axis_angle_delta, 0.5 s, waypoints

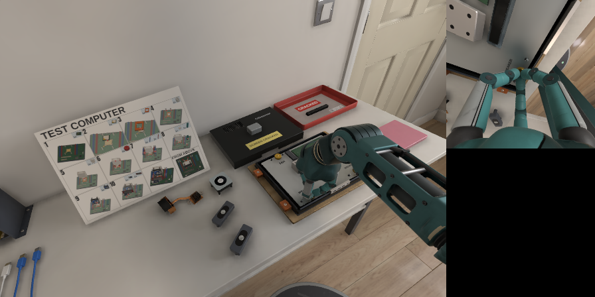R 280 152 48, 0 0 -100, -73 -68 0, 3, tips 0 -11 152, 8 5 152, -8 4 152. Base. Camera -113 183 559, 65 36 -67, 37 -92 -13

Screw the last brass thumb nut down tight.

position: 0.0 0.0 0.6; rotation: -0.02 0.01 1.00 6.3; gripper: 3.4; thumb: 0.0 -1.0 0.0; index: 1.6 0.9 0.2; middle: -1.7 0.9 0.1
base: 0.0 0.0 0.0
